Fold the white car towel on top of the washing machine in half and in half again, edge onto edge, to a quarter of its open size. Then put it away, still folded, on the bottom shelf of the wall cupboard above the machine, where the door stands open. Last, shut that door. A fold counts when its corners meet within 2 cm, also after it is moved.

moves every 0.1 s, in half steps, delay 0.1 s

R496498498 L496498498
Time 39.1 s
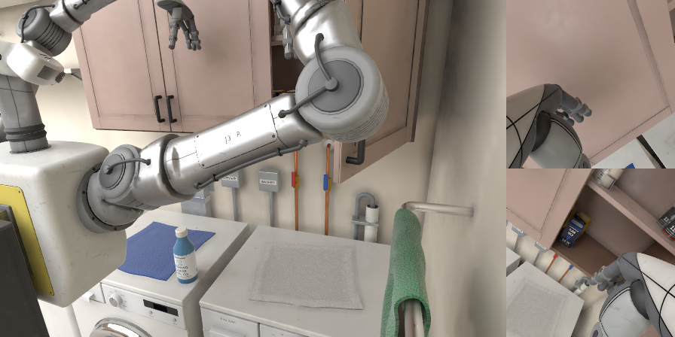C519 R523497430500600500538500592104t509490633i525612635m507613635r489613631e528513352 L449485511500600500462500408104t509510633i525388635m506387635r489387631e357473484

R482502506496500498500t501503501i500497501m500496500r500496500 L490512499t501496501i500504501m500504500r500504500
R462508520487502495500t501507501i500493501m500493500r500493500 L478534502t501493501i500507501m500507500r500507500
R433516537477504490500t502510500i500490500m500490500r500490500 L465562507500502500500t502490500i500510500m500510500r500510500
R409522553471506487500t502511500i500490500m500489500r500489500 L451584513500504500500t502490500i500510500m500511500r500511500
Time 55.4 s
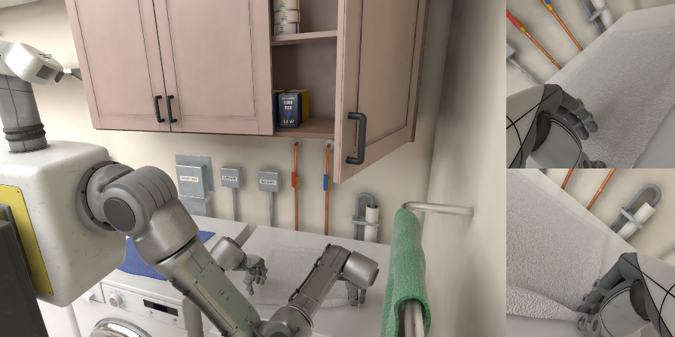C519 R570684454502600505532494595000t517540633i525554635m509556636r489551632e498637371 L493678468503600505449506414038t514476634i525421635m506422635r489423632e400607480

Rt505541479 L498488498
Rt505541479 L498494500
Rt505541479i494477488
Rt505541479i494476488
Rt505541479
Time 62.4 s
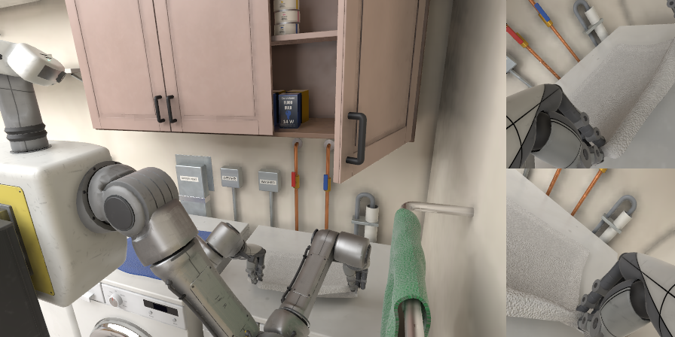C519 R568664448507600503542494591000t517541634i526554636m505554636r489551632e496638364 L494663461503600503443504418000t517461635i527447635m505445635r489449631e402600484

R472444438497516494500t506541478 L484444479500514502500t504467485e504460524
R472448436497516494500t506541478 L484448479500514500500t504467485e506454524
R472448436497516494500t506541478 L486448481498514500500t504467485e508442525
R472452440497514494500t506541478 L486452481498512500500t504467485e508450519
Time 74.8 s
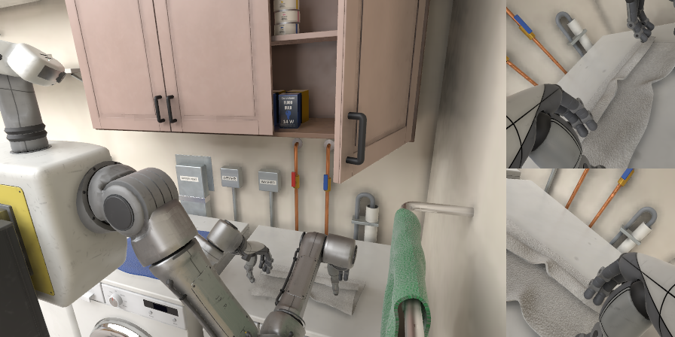C519 R557669455502600506536494593047t513519634i525583636m506583635r489583631e495638362 L497669472504600504431506428048t513481634i525417635m506417635r489417631e397603488

R519500468500530498500 L494498499502472500500e526488481
R514500477500522500500 L496496498502480500500e523484488
R505500487
R500498496
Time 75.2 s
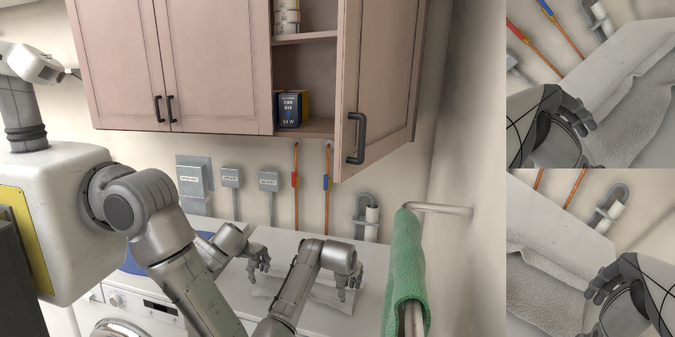C519 R562670448503600506555494583047t513519634i525583636m506583635r489583631e490641362 L496669472503600505447506415048t513481634i525417635m506417635r489417631e401601485

R496496500500500498500 L498498500500500500500
hold
hold
R500514498 L496516496
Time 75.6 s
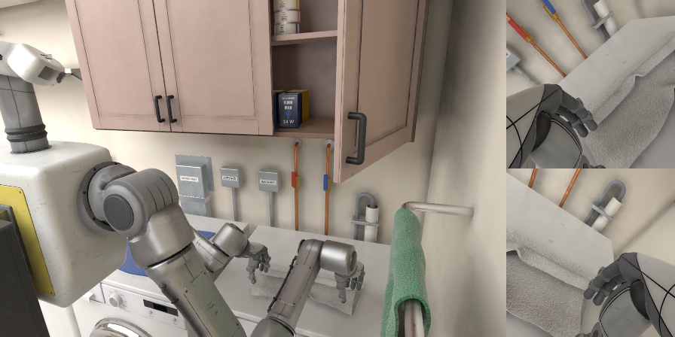C519 R562670448504600505556493582047t513519634i525583636m506583635r489583631e489641362 L496669472503600505448506415048t513481634i525417635m506417635r489417631e402601484

R500534500500498500500 L498534496500498500500
R500550500 L497548494
R500552500 L498552496e503520474
R500544498500498500500 L496546496500498498500e504518476
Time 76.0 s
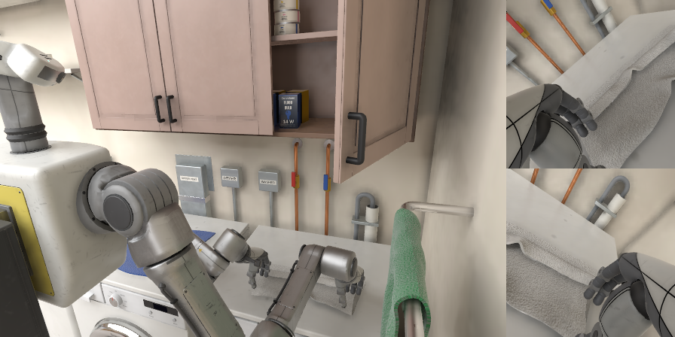C519 R563676448503600505556494583047t513519634i525583636m506583635r489583631e488642362 L496675472503600505449506414048t513481634i525417635m506417635r489417631e402604481

R500532498 L496532496e504514480
R498516498 L496516496
L498504498
hold
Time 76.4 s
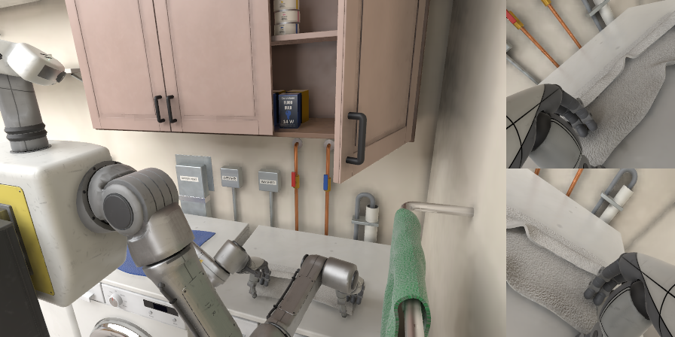C519 R563683448503600505555494583047t513519634i525583636m506583635r489583631e487642363 L496683471503600505450506414048t513481634i525417635m506417635r489417631e402607478

R498498500
hold
hold
R498498500
L498498500
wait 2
Rm500499501
hold
R498500500
R498504500 L498502498
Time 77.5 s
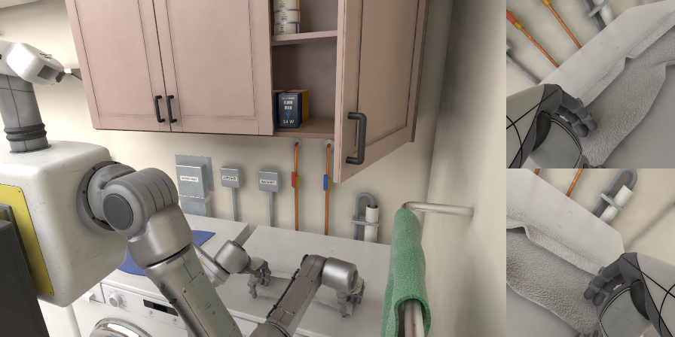C519 R563683448503600505555494583047t513519634i525582636m506582636r489583631e487642363 L496683471503600505450506414047t513481634i525417635m506417635r489417631e402607478

R498506500
R498506498i501501500m500501500 L498502498
R498506498500500500500 L498502500
Rm500501500
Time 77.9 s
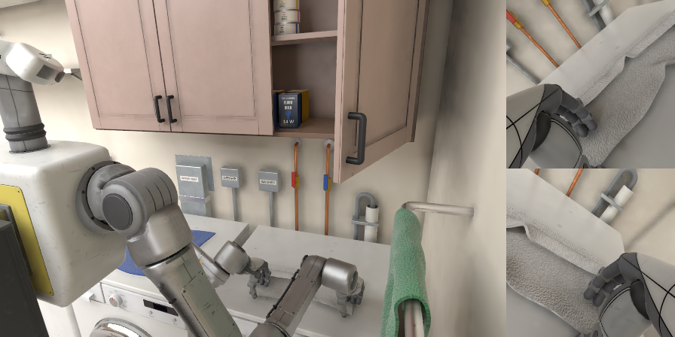C519 R563684448504600506555493583046t513519634i525582635m506582636r489583631e487642363 L496684471504600505450506414048t513481634i525417635m506417635r489417631e402607477

Ri500501500m500502500 Lm501500501
hold
Ri500502500
Rt501504500i500497500m500497500r500496500 Lt500497500i500503500m500503500r500504500
R498506500t501505500i500496500m500496500r500495500 Lt501496500i500504500m500506499r500505500
R498508500t501505500r500495500 Li500505500r500505500
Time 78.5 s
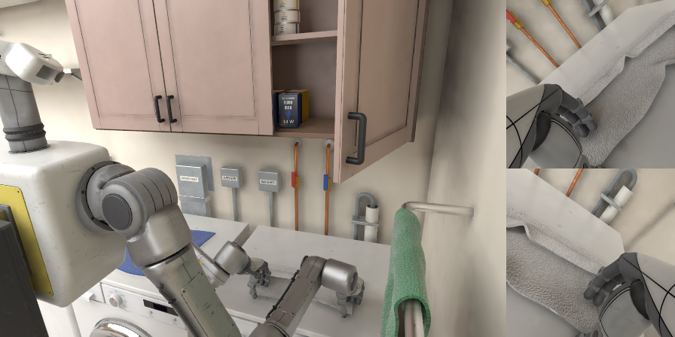C519 R563684448504600506555493583044t514521634i525581635m506581635r489581631e486643363 L496684471504600506450507414045t514480634i525419635m507418636r489419631e402607477

Rt501505500i500496500m500496500r500495500 Lt501496500i500504500m500505500r500505500
R496508496t501505500i500496501m500496501r500495500 Li500504500m500504500r500505500
Rt501505500i500496500r500495500 Lt500497500i500504500m500504500r500505500
Rt501505500i500495500m500496500r500495500 L498502498t500497500i500504500m500505500r500505500
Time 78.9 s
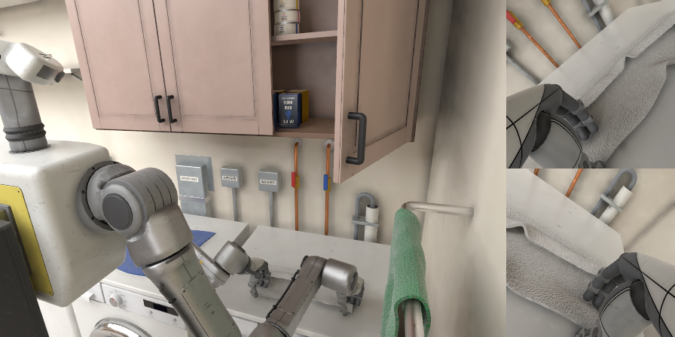C519 R564684448504600507555492583036t514526634i525579636m507578635r489575631e486643363 L496684471504600506450507414036t514476634i525423635m507424635r489425631e402607477

R496510496t501505500i500493500m500494500r500495500 L498504498t500497500i500504500r500505500
Rt501505500i500494500r500495500 Lt500497500i500505500m500504500r500505500
Rt501505500i500493500m500495500r500495500 L498504500t501497500m500505500r500505500
Rt501505500i500492499m500494500r500495500 L498506500t501496500i500505500r500505500
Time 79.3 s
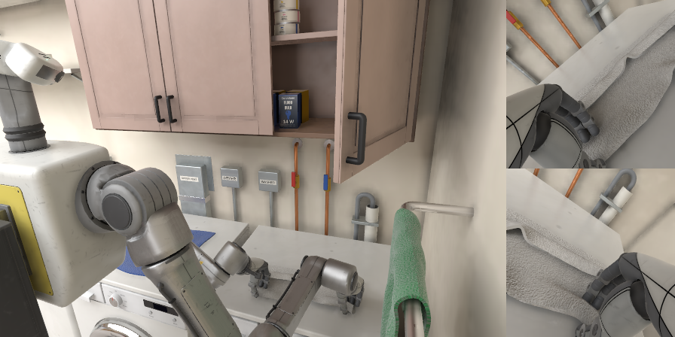C519 R564684449504600507555492583027t515531635i525575636m507574636r489569631e486643363 L496684471504600506450507414030t515473634i525427635m507428635r489431631e402607477

Rt501505500r500495500 Li500505500m500504500r500505500
R495510494t501505500i500498499m500495500r500495500 Lt501495500i500505500m500505500r500505500
Rt501505500m500495500r500495500 Lt501495500i500506500r500505500
Rt501505500m500495500r500495500 Lt501495500i500506500m500505500r500506500
